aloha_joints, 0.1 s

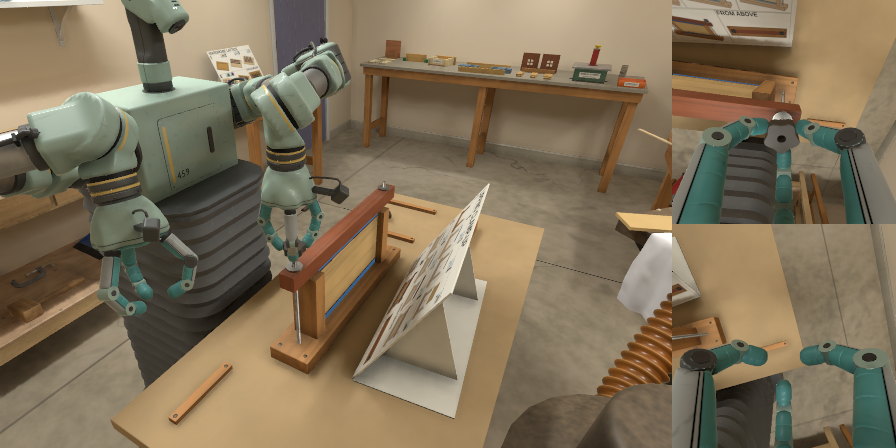R joints 127 72 -105 132 -125 115 -26, 394 -360 267, 29 -11 -95, -69 -72 -12, 40, tips 0 -28 132, 24 13 133, -24 14 133. L joints 113 -10 -99 68 -99 106 -10, 470 -139 262, 0 1 -100, 61 -79 0, 34, tips 0 24 147, 24 -14 146, -20 -12 146. Torso joints 385. Base. Camera 837 -619 651, -44 75 -50, 86 50 0
[1.965, -0.170, -1.720, 1.192, -1.721, 1.847, -0.176, 0.24, 0.000, 0.024, 0.147, 0.024, -0.014, 0.146, -0.020, -0.012, 0.146, 2.213, 1.251, -1.837, 2.296, -2.177, 2.014, -0.448, 0.28, 0.000, -0.028, 0.132, 0.024, 0.013, 0.133, -0.024, 0.014, 0.133, 0.385, 0.000, 0.000, 0.000]

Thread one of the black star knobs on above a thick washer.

[1.947, -0.167, -1.724, 1.210, -1.728, 1.829, -0.154, 0.13, 0.001, 0.015, 0.144, 0.012, -0.007, 0.141, -0.009, -0.006, 0.141, 2.213, 1.251, -1.837, 2.297, -2.177, 2.015, -0.447, 0.28, 0.000, -0.028, 0.132, 0.024, 0.014, 0.133, -0.025, 0.014, 0.133, 0.385, 0.000, 0.000, 0.000]
